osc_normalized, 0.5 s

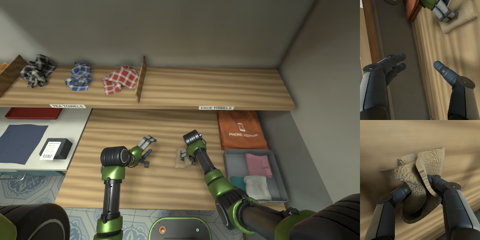R 494 -33 29, 1 41 -91, 1 91 41, 10, tips 0 -15 144, 12 12 147, -12 12 146. L 474 144 231, 71 -50 -49, -41 28 -87, 56, tips 0 37 145, 12 -36 146, -12 -36 146. Base. Head 0 54. Camera 106 1 968, 58 0 -81, 0 -100 0

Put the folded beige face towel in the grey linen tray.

[-0.010, -0.011, 0.190, 0.155, 0.001, 0.000, 1.00, 0.000, 0.000, 0.000, 0.000, 0.000, 0.000, 0.000, 0.000, 0.000, 0.000, 0.000, 0.000, 0.000, 0.000, 0.000, 0.11, 0.000, 0.000, 0.000, 0.000, 0.000, 0.000, 0.000, 0.000, 0.000, 0.000, 0.000, 0.000, 0.000, 0.000]
